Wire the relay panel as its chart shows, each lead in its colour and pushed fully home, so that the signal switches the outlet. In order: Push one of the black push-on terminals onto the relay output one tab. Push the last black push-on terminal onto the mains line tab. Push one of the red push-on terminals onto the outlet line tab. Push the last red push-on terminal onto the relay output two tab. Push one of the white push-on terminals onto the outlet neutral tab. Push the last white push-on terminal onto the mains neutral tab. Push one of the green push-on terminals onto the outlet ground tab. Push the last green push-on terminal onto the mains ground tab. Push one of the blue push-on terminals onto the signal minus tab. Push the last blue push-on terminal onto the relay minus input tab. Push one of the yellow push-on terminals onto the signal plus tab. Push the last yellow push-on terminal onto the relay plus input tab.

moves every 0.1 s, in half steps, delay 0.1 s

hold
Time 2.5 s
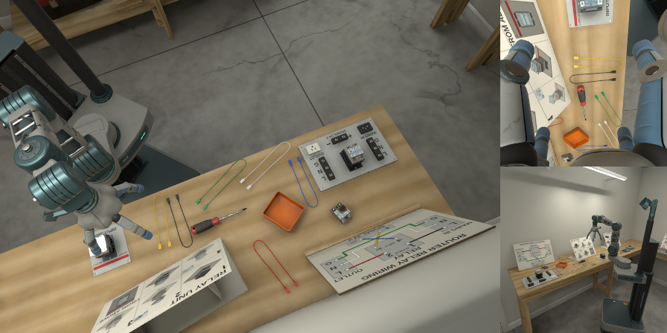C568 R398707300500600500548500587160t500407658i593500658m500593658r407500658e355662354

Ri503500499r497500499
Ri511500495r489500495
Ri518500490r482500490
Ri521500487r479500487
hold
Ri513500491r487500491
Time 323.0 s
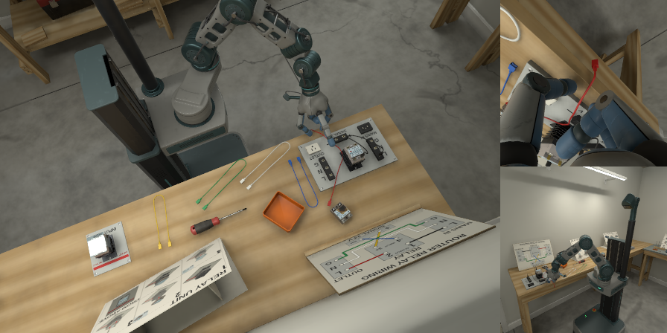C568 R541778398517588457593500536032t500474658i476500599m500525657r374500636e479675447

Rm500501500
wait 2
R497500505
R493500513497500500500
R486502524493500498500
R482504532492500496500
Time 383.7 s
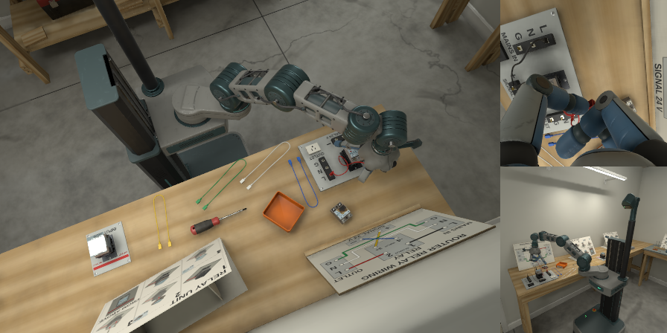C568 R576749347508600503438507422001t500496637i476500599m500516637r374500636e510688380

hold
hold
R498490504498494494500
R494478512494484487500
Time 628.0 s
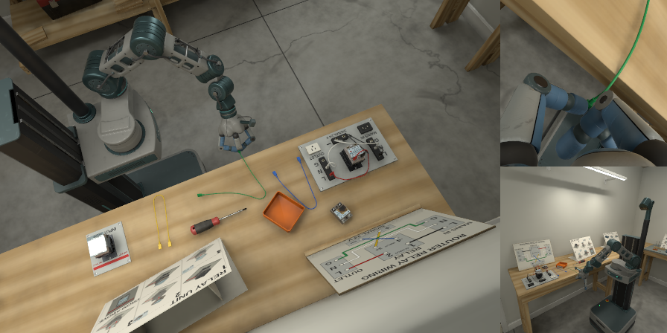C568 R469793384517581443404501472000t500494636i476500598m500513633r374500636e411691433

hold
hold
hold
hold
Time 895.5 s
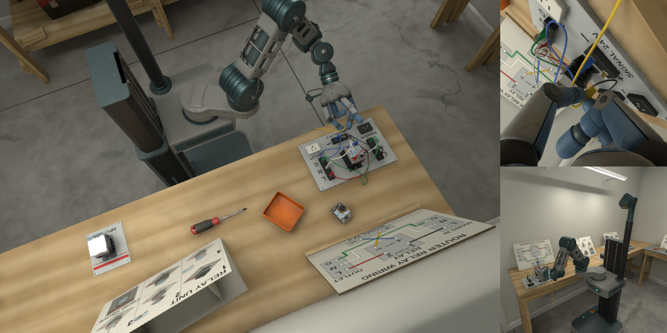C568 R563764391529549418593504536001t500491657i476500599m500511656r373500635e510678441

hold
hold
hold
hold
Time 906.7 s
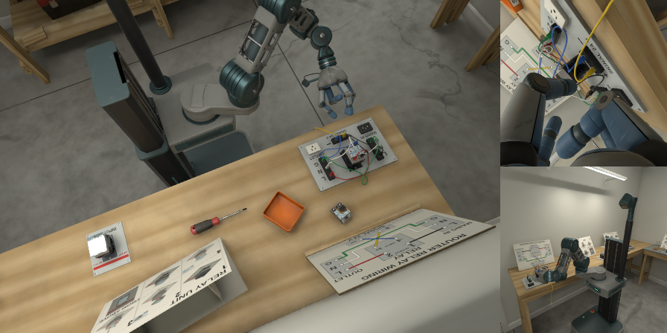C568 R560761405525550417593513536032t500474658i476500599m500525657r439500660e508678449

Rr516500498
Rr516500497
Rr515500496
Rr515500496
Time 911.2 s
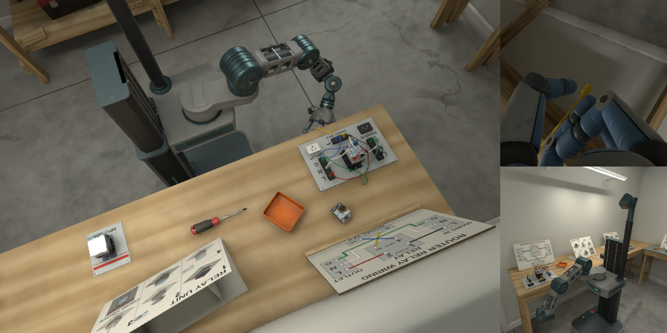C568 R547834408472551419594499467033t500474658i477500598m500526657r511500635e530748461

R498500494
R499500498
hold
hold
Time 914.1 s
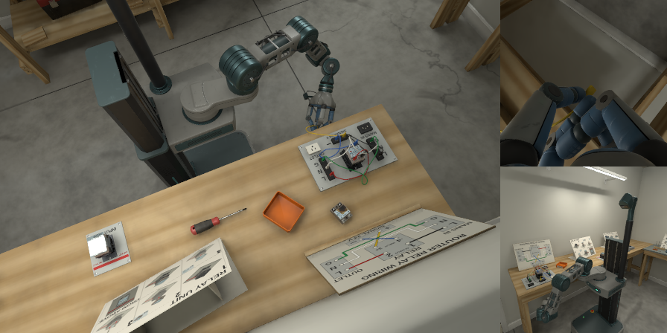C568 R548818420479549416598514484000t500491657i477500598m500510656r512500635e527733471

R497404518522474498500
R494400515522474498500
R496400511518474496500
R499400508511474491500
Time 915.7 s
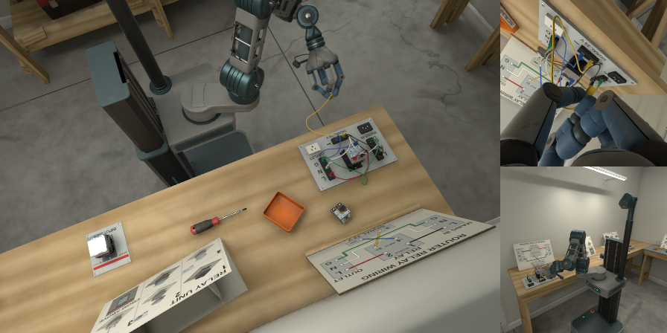C568 R552748415531560426594491532000t500491657i477500598m500510656r512500635e492666441

hold
hold
hold
hold
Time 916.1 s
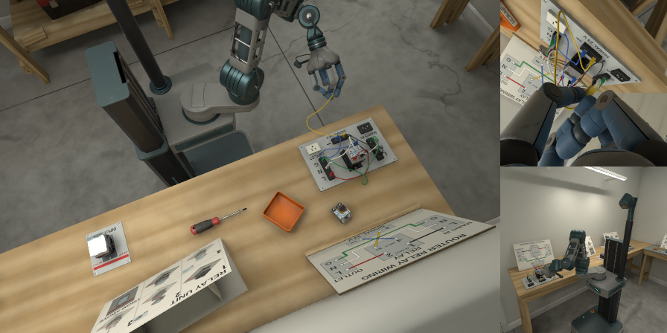C568 R552747414531559426594491531000t500491657i477500598m500510656r512500635e492666440

hold
R503500488497498500500
R506502472496494501500
R510502451493490501500
R512502434492486499500
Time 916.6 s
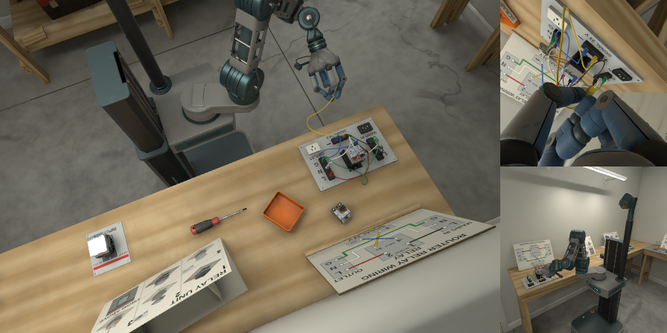C568 R553747411532558425594491533000t500491657i477500598m500510656r512500635e492666439

R513502423489482499500
R515504419487482500500e500500452
R514506425488486502500e503506452
R513508433491488502500e504508456
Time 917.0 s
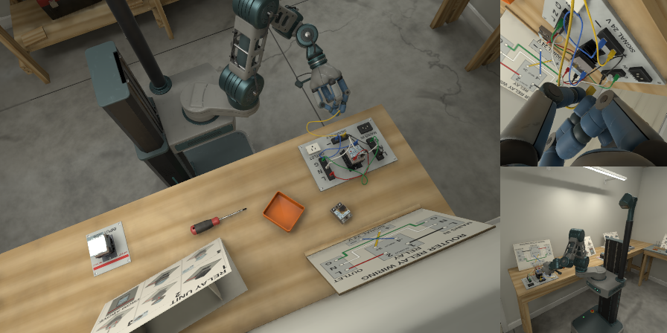C568 R556748396541552425589494544000t500491657i477500598m500510656r512500635e492666431

R512510447494490505500e504508463
R511514456497492505500e508506471
R510514461497494505500e508506478
R509512467497496505500
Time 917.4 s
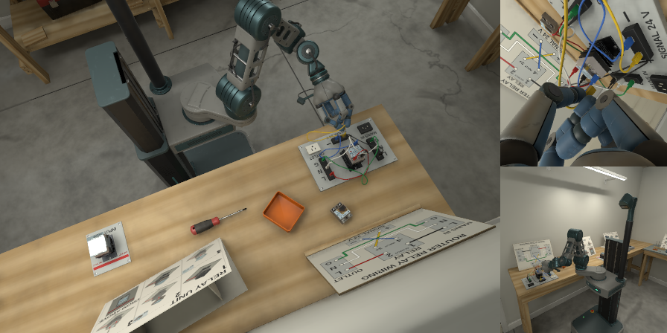C568 R559750384544550425586499551000t500491657i477500598m500510656r512500635e493667423

R507510474
R505506483500498503500
R501502492
R500500497
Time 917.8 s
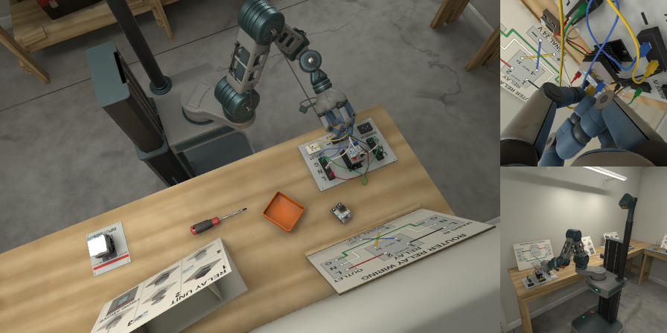C568 R561752378544550425585503552000t500491657i477500598m500510656r512500635e495668420

hold
hold
hold
hold
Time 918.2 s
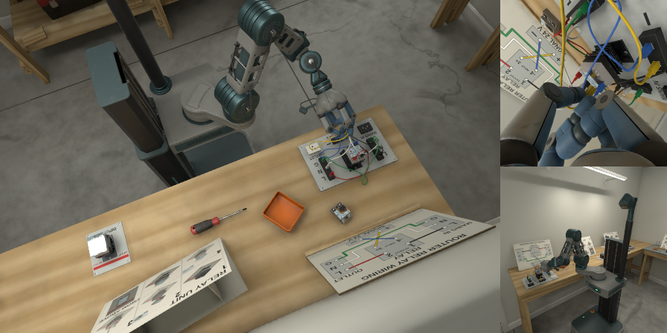C568 R561752378544550426585503553000t500491657i477500598m500510656r512500635e495668420

R498506494500496497500
R498510488500492497500
R500512484
R504512486e503508488
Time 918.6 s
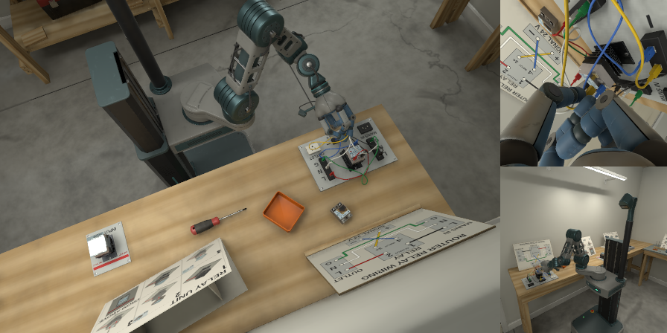C568 R561753376548549427583502555000t500491657i477500598m500510656r512500635e494668419

R508510488
R507506487
R507504489
R507504492
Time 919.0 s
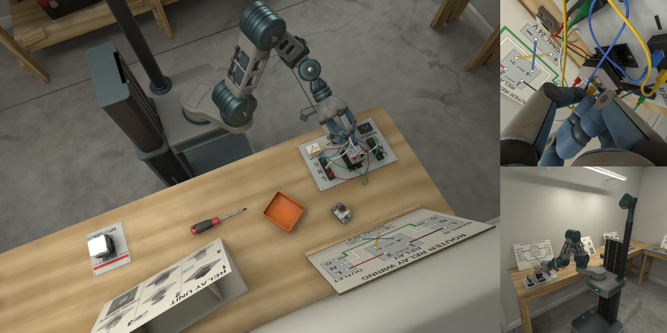C568 R562755374548549427583502556000t500491657i477500598m500510656r512500635e496670417

R505502493
R502500496
R500500497
hold
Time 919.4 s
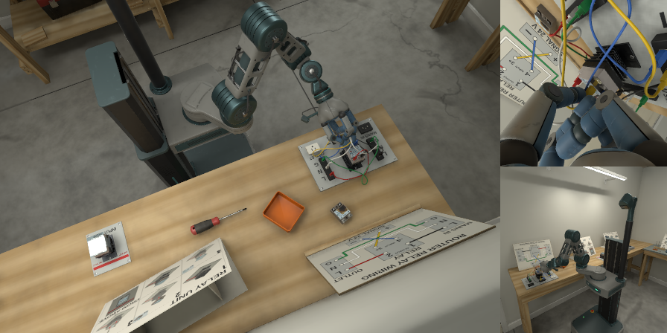C568 R563756373548549427583502556000t500491657i477500598m500510656r512500635e496670417

hold
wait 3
R498502501
hold
R500502500
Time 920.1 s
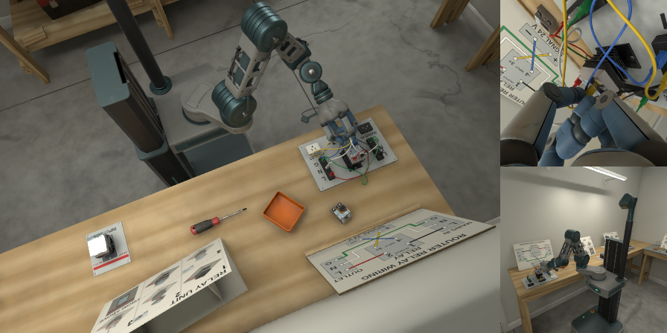C568 R563756373548549427583502556000t500491657i477500598m500510656r512500635e496670417

R500502500
R499504498
R500506500
R500506500
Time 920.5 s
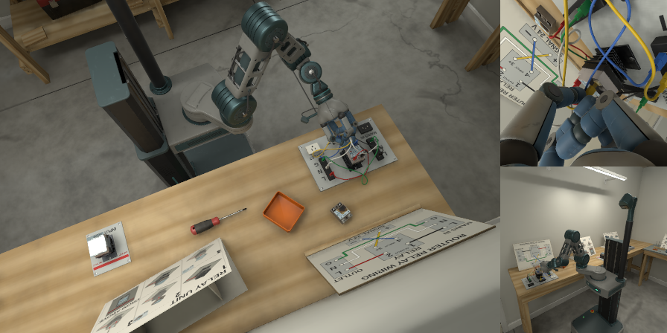C568 R563757373548549427583502556000t500491657i477500598m500510656r512500635e497670417

R500506500
R500508500e498508494
Rt500499501
hold
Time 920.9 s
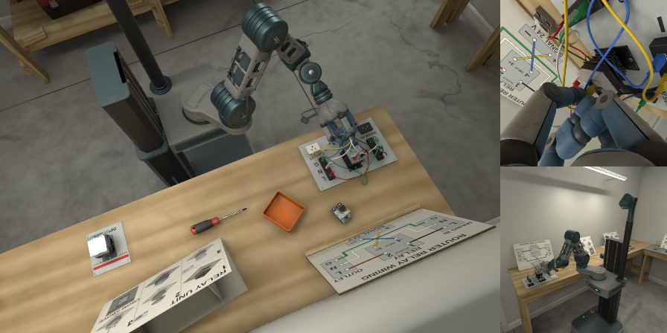C568 R563757373548549427583501555000t500491657i477500598m500510656r512500635e497671417

Rt500499501
Rt500502499
Rt500506497
R502504499500500503500t500509495
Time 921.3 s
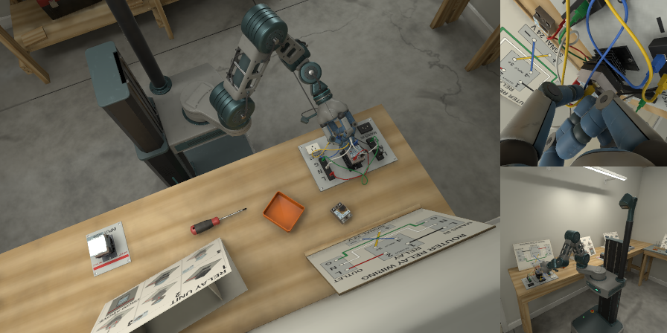C568 R563757373548549427583501556001t500487659i477500598m500507655r512500635e497671416

R504504499500504513500
R507504499499508524500
R507506499499508518500
R504508499
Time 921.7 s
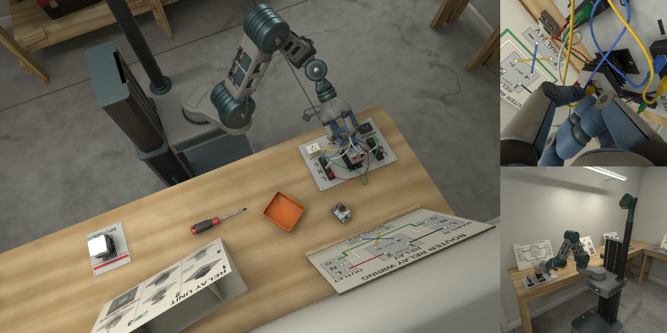C568 R563757373540553425585510552001t500488658i477500598m500508655r512500635e498671416

R500512497500500503500t500503499
R499516498t500505498
R500518500t500507497
R502520499t500510496
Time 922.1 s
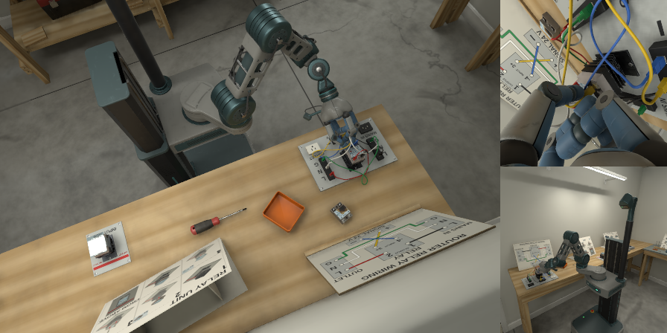C568 R563758373539553424585511552001t500488659i477500598m500507654r512500635e500672417

Rt500512494
Rt500515493
R500512497
hold
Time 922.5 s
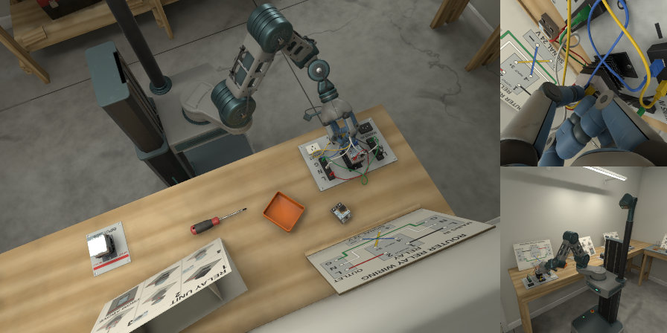C568 R563759373539553424585511552000t500489658i477500598m500508655r512500635e500673418

hold
R502514499
hold
R502516499
hold
R502510499
R502504499
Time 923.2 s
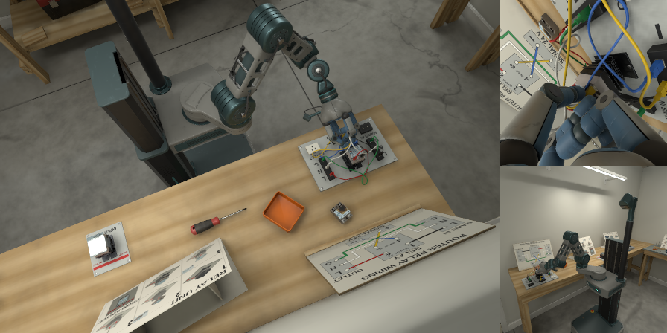C568 R563759373539552424585511552000t500490658i477500598m500509655r512500635e500673418

R502502499
R502500499
R502498499
hold
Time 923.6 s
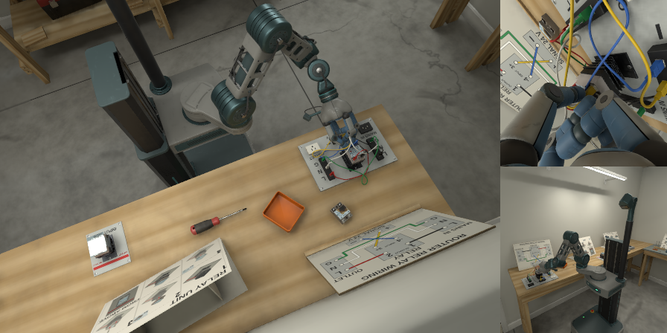C568 R563758373539553425585512552000t500490658i477500598m500509655r512500635e500672417

hold
R501498502
hold
hold
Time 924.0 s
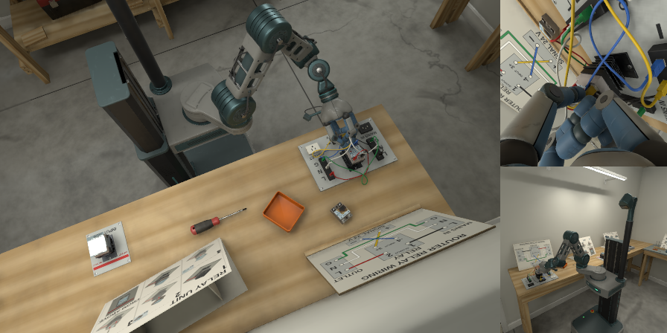C568 R563758372539553425585512552000t500490658i477500598m500509655r512500635e499672417

R502500499
R502502499
hold
hold
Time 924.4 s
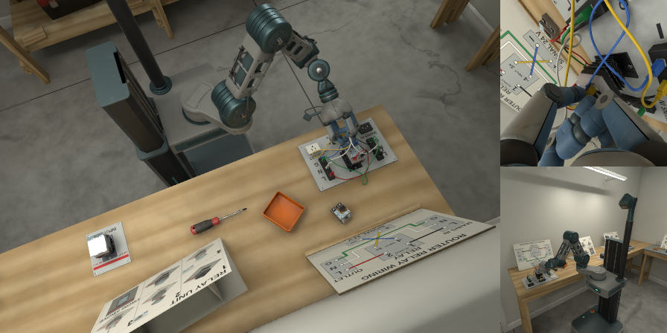C568 R563758372539553425585512552000t500490658i477500598m500509656r512500635e500672417

Rt500491499m500506500
hold
Rt500491499m500506500
Rt500492500m500505500
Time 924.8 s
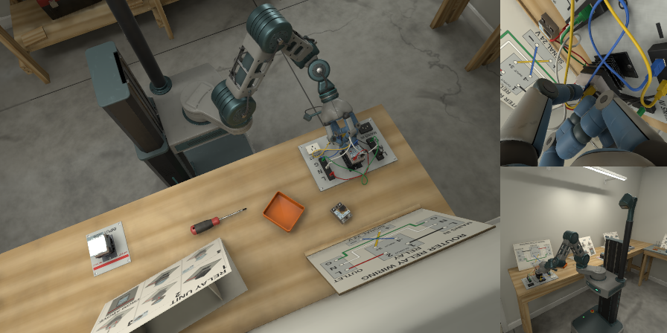C568 R564759372539553425585512552011t500483657i477500598m500513655r512500635e500672417

Rt500498501m500504502
Rt500501501m500504503
Rm500500502
Rm500498501
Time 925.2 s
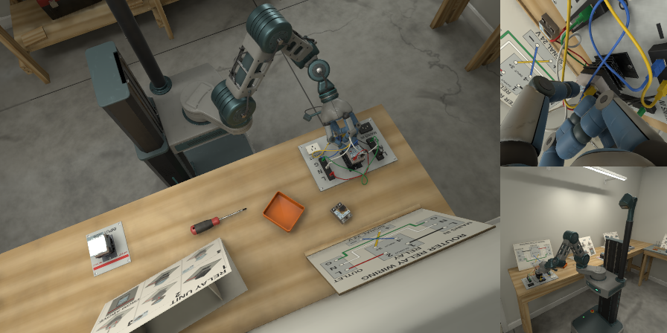C568 R563758372539553425585512552014t500481658i477500598m500514655r512500635e500672417

Rt500501500m500498501
Rm500499501
R500500500
Rm500502501
Rm500503500
R500500503m500505500
R497498505m500506500
R496494511m500506499
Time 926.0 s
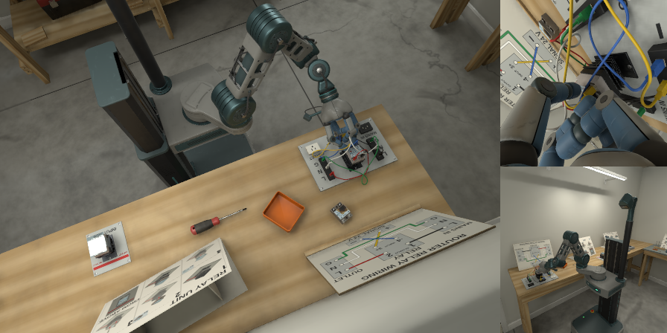C568 R563759373539553425585512552012t500482658i477500598m500513656r512500635e500672417

R492488516m500504500
R487482523m500499500
R484474531m500496501
R480468536m500495501
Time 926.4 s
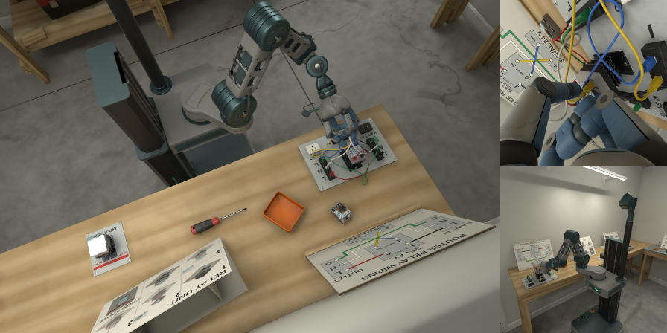C568 R562756376539553425585512552017t500482658i477500598m500518656r512500635e497671418

R478460546
R476456547m500499501
R476458547
R480464539m500500501
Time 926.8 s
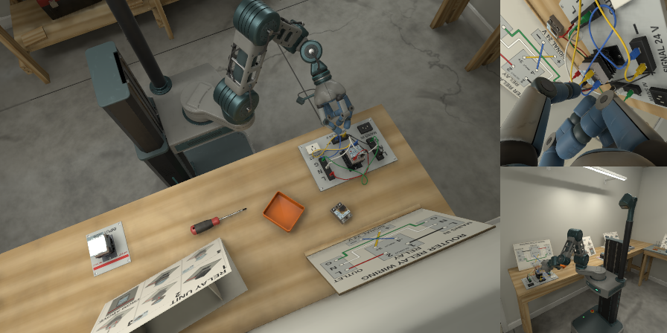C568 R557748385539553425584512552013t500482658i477500598m500514657r512500635e491667420

R487474528
R492486516
hold
hold
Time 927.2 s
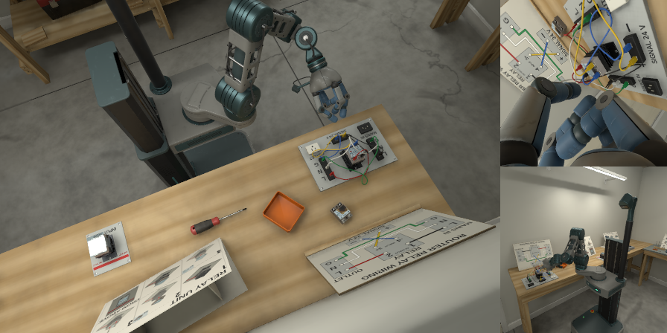C568 R554743391539554425585512552013t500482658i477500598m500514658r512500635e487665421

hold
hold
R500498500t500490500m500506500r496500506
Rt500491498r488500510
Rt500490498m500506500r488500510
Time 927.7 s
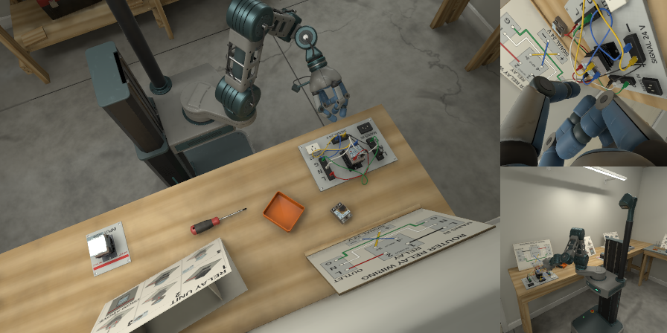C568 R554742391539553425585512552020t500477658i477500598m500516658r510500638e487665421

Rt500487500m500506500r487500509
Rt500484501m500506499r487500509
Rt500483501m500506499r486500508
Rm500506499r486500507
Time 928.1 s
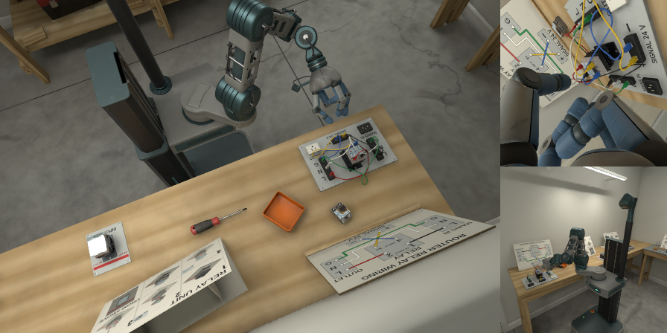C568 R554742391539553425585512552043t500461658i476500599m500523657r494500650e487665421

Rm500507500r485500507
Rm500508500r485500506
Rm500509501r485500505
Rm500510501r484500505
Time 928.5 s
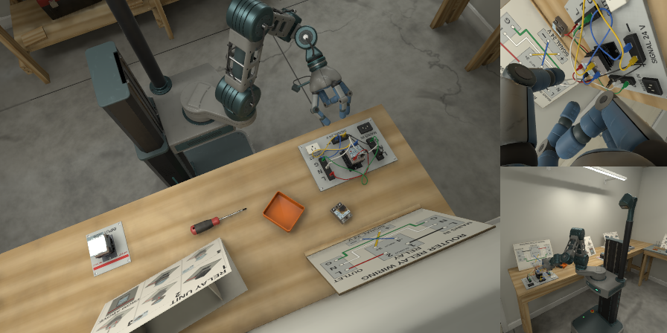C568 R554742391539553425585512552059t500453658i476500599m500531657r477500658e487665421

Rm500510501r484500504
Rm500510500r484500503
R498498501503500500500t500489500i543500555m500520500r411500478
R497494502504500502500t500487500i622500557m500519500
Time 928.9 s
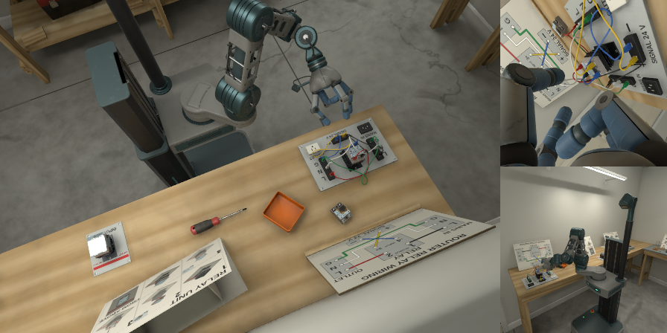C568 R554742391539553425585512552071t500453658i476500600m500542658r458500663e487665421

R492488503507500502500i636500537
R488482507512500503500i612500497
R483476508517500505500i558500476r491500492
R483474508518500506500
